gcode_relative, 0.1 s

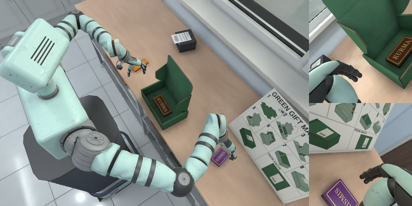R 542 -449 81, -8 1 -100, 27 -96 -3, 81, tips 12 -8 104, 18 86 105, 3 86 105. L 411 118 144, -15 -10 -98, -96 25 12, 73, tips 13 4 105, 18 -82 106, 3 -83 106. Base. Camera 165 -501 1021, 23 41 -88, 84 -54 -4

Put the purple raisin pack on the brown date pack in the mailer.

T1 G91 G1 X-0.2 Y-0.6 Z0.1 A-0.2 B0.0 C-0.4 S80.6
T2 G91 G1 X0.5 Y2.9 Z1.0 A0.0 B0.0 C0.0 S73.3
